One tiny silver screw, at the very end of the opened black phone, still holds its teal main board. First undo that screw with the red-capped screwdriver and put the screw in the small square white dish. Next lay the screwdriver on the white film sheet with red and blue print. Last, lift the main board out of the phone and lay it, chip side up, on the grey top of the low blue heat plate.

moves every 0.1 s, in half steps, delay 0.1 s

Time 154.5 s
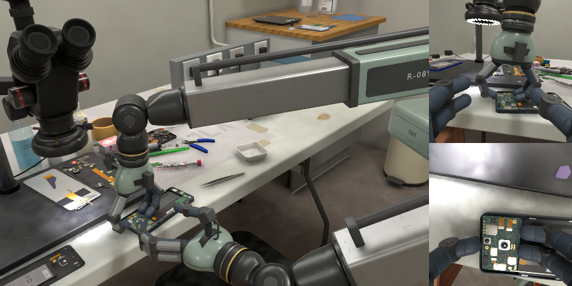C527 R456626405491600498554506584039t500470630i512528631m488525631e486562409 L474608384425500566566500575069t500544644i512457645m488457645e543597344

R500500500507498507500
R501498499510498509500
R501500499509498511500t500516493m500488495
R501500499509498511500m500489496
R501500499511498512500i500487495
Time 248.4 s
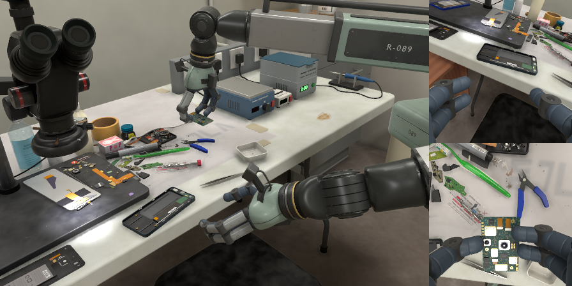C527 R488595474486598511562501578032t500474631i512519629m488525631e521537460 L500608389425547546545487588070t500544644i512457645m488457645e570572357

R552494622497508497500
R552494622497506497500
R550494623498506496500
R550494623498506496500
R552494622498508496500
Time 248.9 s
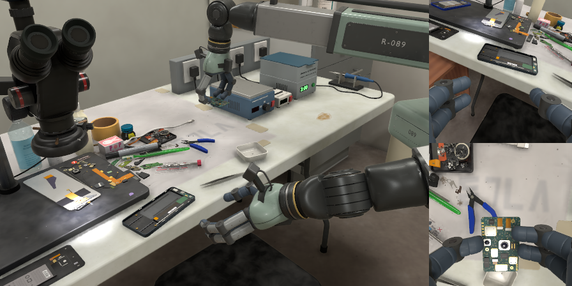C527 R499595501489599509566501575032t500474631i512519629m488525631e528536484 L500608389425547546545487588070t500544644i512457645m488457645e570572357

R550494621498508496500
R550494621498508496500
R550494621498506496500
R552494622497506497500
R552494622497506497500
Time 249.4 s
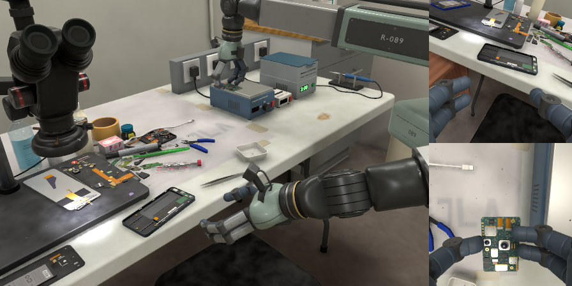C527 R510594528492599507570500571032t500474631i512519629m488525631e535535508 L500608389425547546545487588070t500544644i512457645m488457645e570572357

R550494621498508496500
R550494618498506496500
R541502598498506496500
R527516565
R513524530
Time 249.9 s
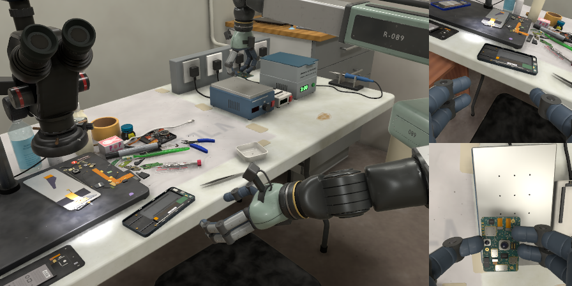C527 R521593555495600505574500568032t500474631i512519629m488525631e541534533 L500608389425547546545487588070t500544644i512457645m488457645e570572357

R506522508
R501514501
hold
hold
R500498497
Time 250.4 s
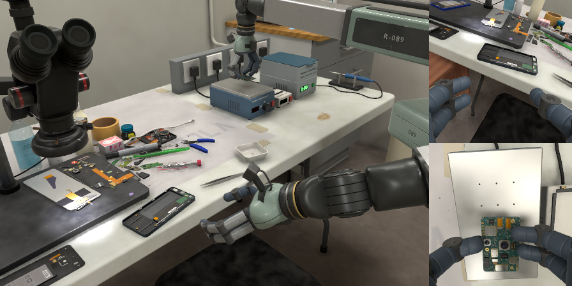C527 R523598559496600505574500567032t500474631i512519629m488525631e542538537 L500608389425547546545487588070t500544644i512457645m488457645e570572357

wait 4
R500494497
hold
hold
hold
R499502499
R499510499
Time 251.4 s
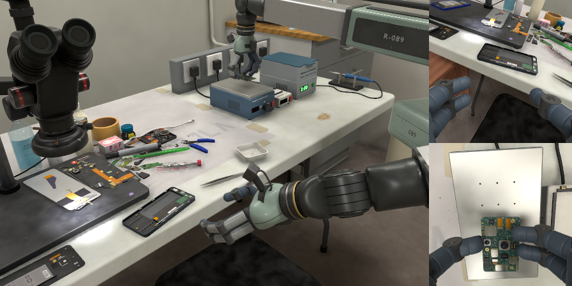C527 R523597559495600505574500567032t500474631i512519629m488525631e542538536 L500608389425547546545487588070t500544644i512457645m488457645e570572357

R496520499
R496526499
R496524499
R499520499
R499514499
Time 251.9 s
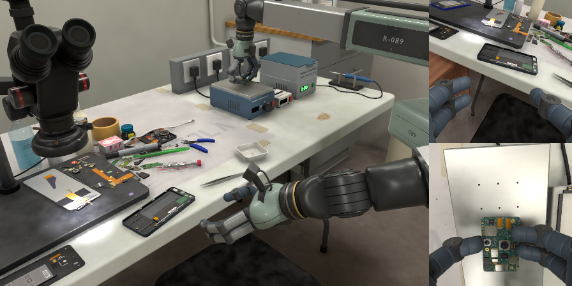C527 R523602559496600505574500567032t500474631i512519629m488525631e541542536 L500608389425547546545487588070t500544644i512457645m488457645e570572357

R500510500
R500506500
hold
R500500497
hold
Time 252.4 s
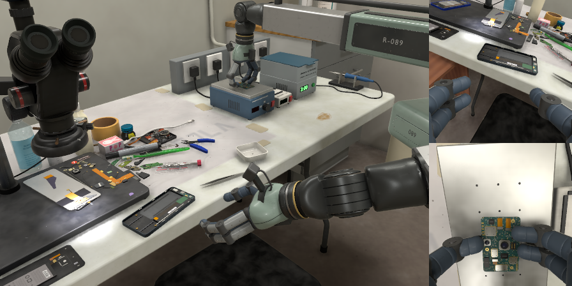C527 R522605559495600505574500567032t500474631i512519629m488525631e541544537 L500608389425547546545487588070t500544644i512457645m488457645e570572357

hold
R501500499
R501502499
R501504499
R501504499i500499500m500492497
Rt500507497
hold
R500504500
hold
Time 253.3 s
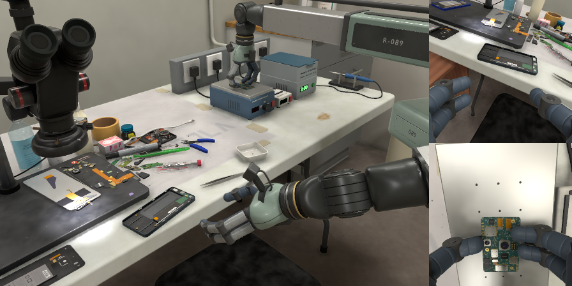C527 R522605559495600505574500567031t500474631i512518629m488526631e541545536 L500608389425547546545487588070t500544644i512457645m488457645e570572357

hold
R501502499t500504499m500495499
R501500499t500500501m500499500
Rt500498500i500502500m500502500
Rt500495500i500505500m500505500
Rt500490501i500514503m500512506
Rt500487504i500514505m500512507
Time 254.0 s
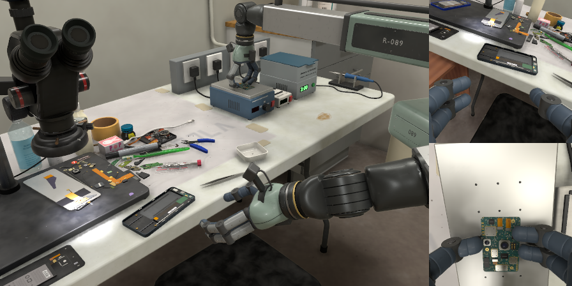C527 R523605559496600505574500567035t500472630i512521629m488527630e541545536 L500608389425547546545487588070t500544644i512457645m488457645e570572357

Rt500488505i500511505m500513508
R500502500t500492503m500516508
R501502501i500503501m500518508
R501498501m500519507
R503490503t500501500m500520506
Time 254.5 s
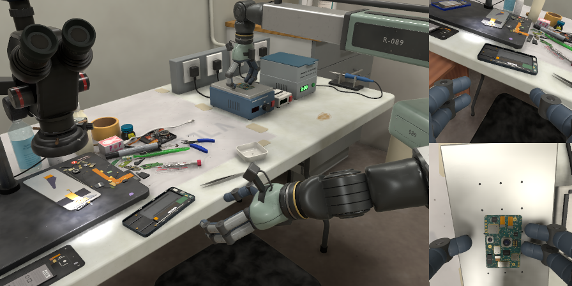C527 R522604558496600505574500567056t500459634i512534635m488530636e541544536 L500608389424547546545487588070t500544644i512457645m488457645e570572357

R504480501t500505499m500521505
R511464494m500518503
R517446481m500508499
R525430469m500489494
R530426460m500485494
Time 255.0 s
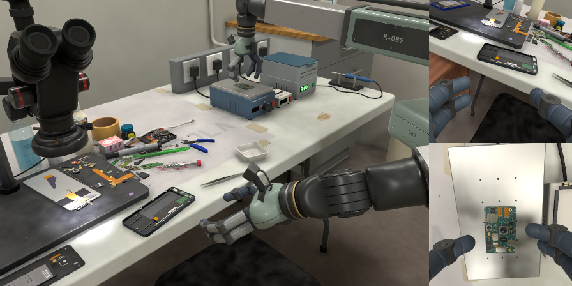C527 R524597557496600505574500567062t500463634i512535635m488550641e542539535 L500608389425547546545487588070t500544644i512457645m488457645e570572357

R529430462m500487495
R525440466t500500501
R520456475
R512470484
R508484491t500500499
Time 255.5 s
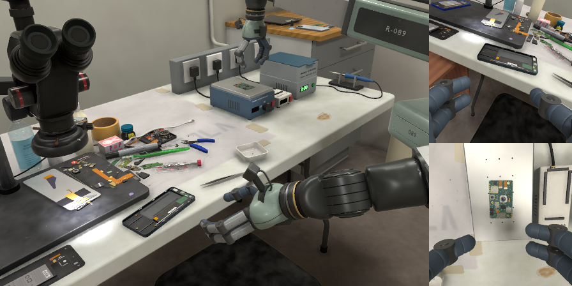C527 R530584550495600505574500567055t500464634i512535635m488536635e548527528 L500608389425547546545487588070t500544644i512457645m488457645e570572357

hold
hold
hold
R499498499 L492500503
L479502511
L459506525
